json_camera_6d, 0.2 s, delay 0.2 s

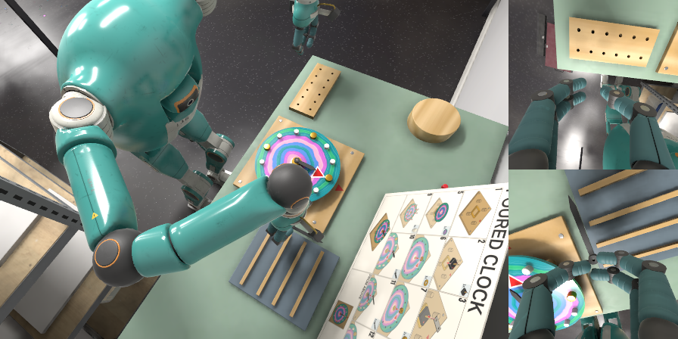R 83 127 691, 11 43 90, -72 65 -23, 3, tips 0 -12 129, 12 12 131, -12 3 128. L 137 -346 835, 9 42 90, -46 82 -33, 20, tips 0 19 145, 12 -18 147, -12 -18 147. Base. Camera 1594, -10 -42 -90
{"right": {"position": [0.083, 0.127, 0.691], "rotation": [0.684, 0.621, -0.383, -0.721, 0.655, -0.228], "gripper": 0.003, "thumb": [0.000, -0.012, 0.129], "index": [0.012, 0.012, 0.131], "middle": [-0.012, 0.003, 0.128]}, "left": {"position": [0.137, -0.346, 0.835], "rotation": [0.882, 0.386, -0.270, -0.461, 0.822, -0.334], "gripper": 0.020, "thumb": [0.000, 0.019, 0.145], "index": [0.012, -0.018, 0.147], "middle": [-0.012, -0.018, 0.147]}, "base": [0.000, 0.000, 0.000]}

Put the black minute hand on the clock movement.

{"right": {"position": [0.095, 0.020, 0.717], "rotation": [0.677, 0.625, -0.390, -0.729, 0.643, -0.235], "gripper": 0.000, "thumb": [0.000, -0.007, 0.126], "index": [0.012, 0.005, 0.127], "middle": [-0.012, 0.004, 0.128]}, "left": {"position": [0.137, -0.346, 0.835], "rotation": [0.882, 0.385, -0.270, -0.461, 0.822, -0.334], "gripper": 0.020, "thumb": [0.000, 0.020, 0.146], "index": [0.012, -0.018, 0.147], "middle": [-0.012, -0.018, 0.147]}, "base": [0.000, 0.000, 0.000]}
